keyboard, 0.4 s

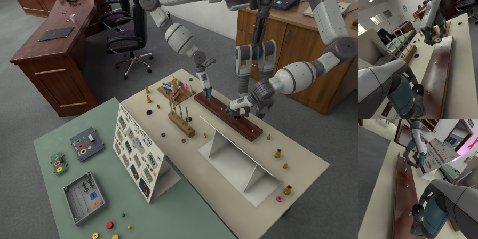R 55 940 1062, -1 100 0, 10 0 -99, 19, tips 25 30 135, 26 83 135, 9 56 79. L 212 939 845, 0 100 0, 99 0 -16, 20, tips 24 -30 134, 25 -84 135, 9 -55 79. Base. Camera 1017, -10 73 68, 99 14 0

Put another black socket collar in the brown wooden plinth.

R> d1 f3 w1 x15 L> d1 f2 w1 x15
